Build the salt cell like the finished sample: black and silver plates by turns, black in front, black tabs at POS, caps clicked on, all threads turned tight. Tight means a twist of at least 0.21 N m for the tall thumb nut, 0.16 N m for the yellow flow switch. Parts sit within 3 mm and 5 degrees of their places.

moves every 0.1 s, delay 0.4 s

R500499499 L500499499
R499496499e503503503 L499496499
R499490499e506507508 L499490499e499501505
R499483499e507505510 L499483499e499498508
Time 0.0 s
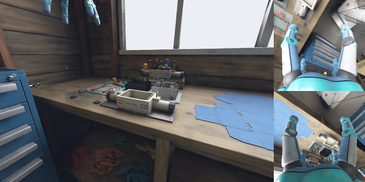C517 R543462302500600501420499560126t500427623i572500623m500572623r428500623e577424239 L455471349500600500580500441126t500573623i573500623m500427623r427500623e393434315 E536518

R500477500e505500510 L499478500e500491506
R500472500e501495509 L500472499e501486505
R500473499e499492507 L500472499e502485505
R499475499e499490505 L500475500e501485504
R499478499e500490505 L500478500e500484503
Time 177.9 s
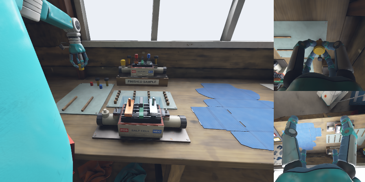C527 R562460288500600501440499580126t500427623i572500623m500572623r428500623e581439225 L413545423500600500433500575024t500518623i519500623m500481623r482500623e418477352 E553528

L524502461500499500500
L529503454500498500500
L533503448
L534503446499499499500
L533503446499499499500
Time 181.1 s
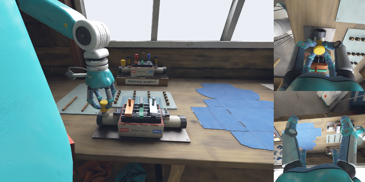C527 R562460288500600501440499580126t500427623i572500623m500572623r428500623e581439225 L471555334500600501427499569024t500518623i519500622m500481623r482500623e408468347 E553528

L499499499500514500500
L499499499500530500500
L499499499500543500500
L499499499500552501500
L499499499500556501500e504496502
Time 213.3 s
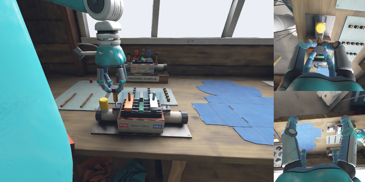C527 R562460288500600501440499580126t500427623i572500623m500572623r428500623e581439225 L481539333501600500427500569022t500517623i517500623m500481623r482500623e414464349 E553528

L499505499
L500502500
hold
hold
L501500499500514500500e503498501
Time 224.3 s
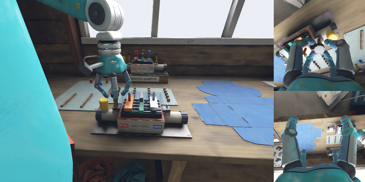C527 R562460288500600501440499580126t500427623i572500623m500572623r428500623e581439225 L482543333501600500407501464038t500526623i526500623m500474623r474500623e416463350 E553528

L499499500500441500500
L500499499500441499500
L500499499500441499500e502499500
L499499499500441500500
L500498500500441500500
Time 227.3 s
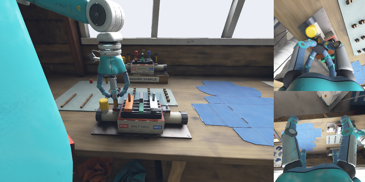C527 R562461288500600501440499580126t500427623i572500623m500572623r428500623e582440225 L482544333500600500505500600023t500518623i519500623m500482623r482500623e415468350 E553528

L499499500501559500500t500490496i488500495m500514494r513500494
L500499500500559500500t500489495i487500493m500515493r515500493
L500499500500559500500t500488494i485500492m500516492r516500492
L500499500500559500500m500517492r517500492
L500498500500560500500
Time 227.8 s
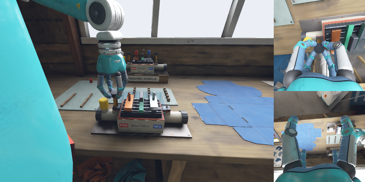C527 R562460288500600501440499580126t500427623i572500623m500572623r428500623e581439225 L481544333501600500592499539023t500518623i519500623m500482623r482500623e415465350 E553528

L500498500500559500500
L500499500500559500500e501494501
L500499500500559500500
L500498500500560499500
L500498500500560499500
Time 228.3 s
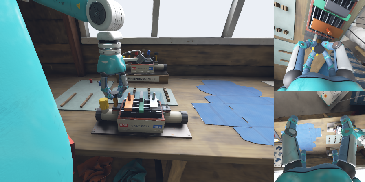C527 R562460288500600501440499580126t500427623i572500623m500572623r428500623e581439225 L481544333500600500576500435022t500518623i518500622m500482623r482500623e415465350 E553528

L500499500501560500500
L500498500501559500500
L500498500500559500500
L500499500500559500500
L500499500500559500500
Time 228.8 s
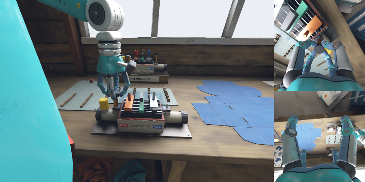C527 R562460288500600501440499580126t500427623i572500623m500572623r428500623e581439225 L481544333501600500486500401022t500518623i518500622m500482623r482500623e416464350 E553528

L500498499500558500500t500491496i489500495m500512495r512500495
L500498499500550500500t500497498i496500498m500504498r504500498
L500499499500538500500t500501500i501500500m500499500r499500500
L500499499500522500500t500502500i502500500m500498500r498500500
Lt500503500i503500500m500497500r497500500
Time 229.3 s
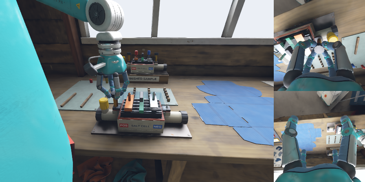C527 R562460288500600501440499580126t500427623i572500623m500572623r428500623e581439225 L481544333501600500402501478023t500518623i518500622m500482623r482500623e416464350 E553528

Lt500504500i504500500m500496500r496500500
Lt500506500i505500500m500494500r494500500
Lt500504500
hold
L499499500500497500500
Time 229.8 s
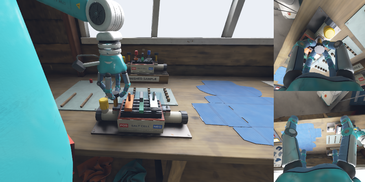C527 R562460288500600501440499580126t500427623i572500623m500572623r428500623e581439225 L482544333501600500401501514030t500522623i522500623m500479623r479500623e416464350 E553528

L499499500500485500500
L499498500500471500500
L499498499500456500500
L500499499500446500500e501498501
L500499500500442500500
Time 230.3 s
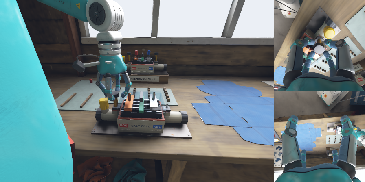C527 R562460288500600501440499580126t500427623i572500623m500572623r428500623e581439225 L481544333501600500400501510038t500526623i526500623m500474623r474500624e416464350 E553528

L500499500500441500500
L499499499500441500500
L499499500500441499500
L499499500500441499500
L500498499500441500500
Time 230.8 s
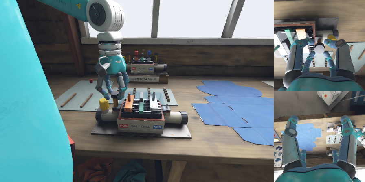C527 R562461288500600501440499580126t500427623i572500623m500572623r428500623e581439225 L482544333500600500440500420039t500526623i526500623m500474623r474500624e416464351 E553528

L500498499500441500500
L500499500500441500500
L499499500500441500500
L499499499500441500500
L500499499500441500500e500498501
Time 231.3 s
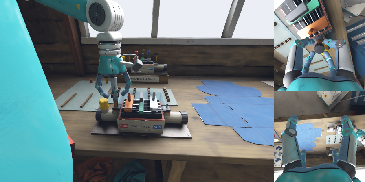C527 R562461288500600501440499580126t500427623i572500623m500572623r428500623e581439225 L482544333501600500535500406039t500526623i526500623m500474623r474500624e416465350 E553528

L500499499500441499500
L500498500500440499500
L499499499500441500500
L499499500500441500500
L500499500500441500500
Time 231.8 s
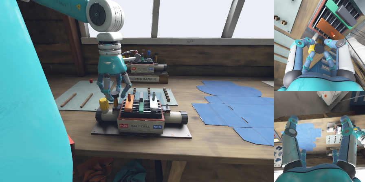C527 R562461288500600501440499580126t500427623i572500623m500572623r428500623e581439225 L482544333501600500600499501039t500526623i526500623m500474623r474500624e415465350 E553528

L500499500500441500500
L499499499500441500500
L499499499500441500500
L500498500500441500500t500495500i497500501m500504500r505500500
L500499500500441500500t500494500i496500501m500505500r506500500e500498501
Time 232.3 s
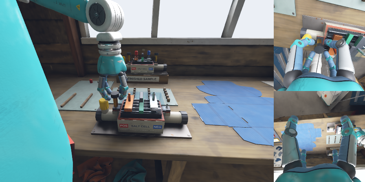C527 R562461288500600501440499580126t500427623i572500623m500572623r428500623e581439225 L482544333501600500553499585039t500526623i526500623m500474623r474500624e415466350 E553528

L499499499500443499500t500494500i495500500m500505500r506500500
L499498499500451499500t500494500i494500500m500505500r506500500
L499499500500464500500t500494500i494500500m500505500r506500500
L500499500500493500500t500499500i494500500m500505500r506500500
L500499499500522500500t500497499i497500499m500502499r503500499
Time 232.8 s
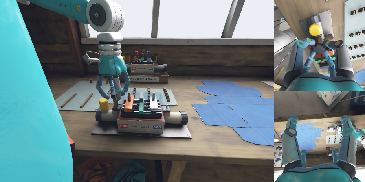C527 R562461288500600501440499580126t500427623i572500623m500572623r428500623e581440225 L482545333501600501440500580029t500521624i522500624m500478623r478500624e415467350 E553528

L500499499500543500500t500492496i491500495m500508496r509500495
L499499499500555501500t500487494i485500492m500514493r515500492
L500499499500558500500t500486493i482500491m500517492r518500491
L500499499500559500500
L499498499500560500500m500516492
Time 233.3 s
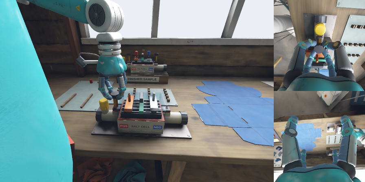C527 R562461288500600501440499580126t500427623i572500623m500572623r428500623e582440225 L482544333501600501435500576025t500519624i520500624m500481624r482500624e415467350 E553528

L499498499500559500500
L499498500501559500500
L499498500501559500500
L499498500500560500500
L499499500500559500500e501495500
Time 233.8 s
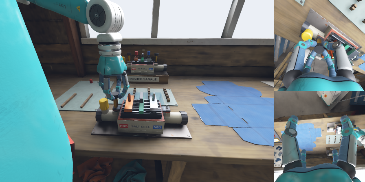C527 R562461288500600501440499580126t500427623i572500623m500572623r428500623e581440225 L481545333501600500548500588022t500518623i519500623m500482623r483500623e415467350 E553528

L499499500501559500500
L500498500501559500500
L500498500500559500500
L500498500500560500500
L500498500500559500500
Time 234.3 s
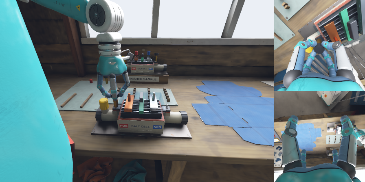C527 R562461288500600501440499580126t500427623i572500623m500572623r428500623e581439225 L481544333501600500600499507022t500517623i518500623m500482623r483500623e415466350 E553528

L500498500500559500500
L500498500500559500500
L500498500501560500500
L500498500501560500500
L500498500500559500500
